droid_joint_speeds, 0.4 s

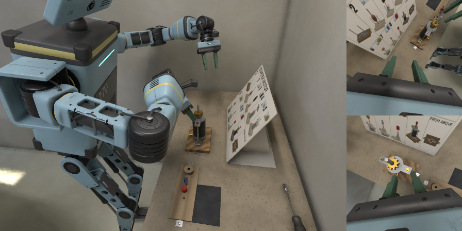R joints 94 25 -91 120 -126 80 70, 426 -13 180, 40 21 -89, 46 -89 -1, 37. L joints 85 55 -57 91 -80 84 -44, 528 277 270, 12 -50 -86, -97 -22 0, 43. Torso joints 487. Base. Camera 455 -745 695, -11 81 -57, 99 8 -9

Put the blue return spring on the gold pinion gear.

[-0.18, 0.35, -0.07, 0.29, -0.30, 0.22, 0.59, 0.78, 0.00, 0.00, 0.00, 0.00, 0.00, 0.00, 0.00, 0.61, 0.000, 0.000, 0.000, 0.000]
